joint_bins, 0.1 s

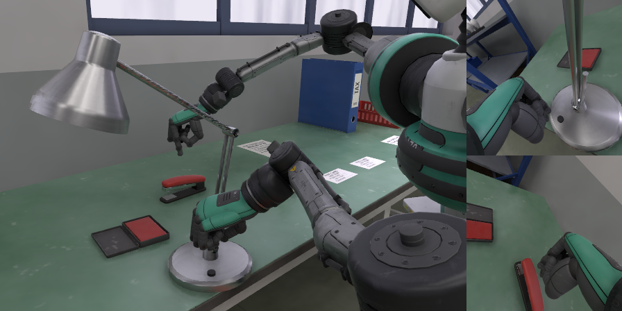R joints -29 116 20 105 71 -29 49, 573 -365 143, 11 0 -99, 99 1 11, 0, tips 21 44 80, 17 48 125, 6 43 75, -10 40 66, -22 39 60. L joints 80 40 -91 125 25 -77 95, 465 9 87, 14 -19 -97, -99 0 -14, 0, tips 21 -44 80, 17 -47 124, 6 -43 75, -10 -41 66, -22 -39 60. Torso joints 222. Camera 421 625 461, 1 -95 -31, -100 -2 2

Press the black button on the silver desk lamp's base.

114 134 133 120 120 134 138 0 128 128 128 128 128 128 128 128 128 128 128 128 128 128 128 126 127 126 126 125 131 129 0 128 128 128 128 128 128 128 128 128 128 128 128 128 128 128 128
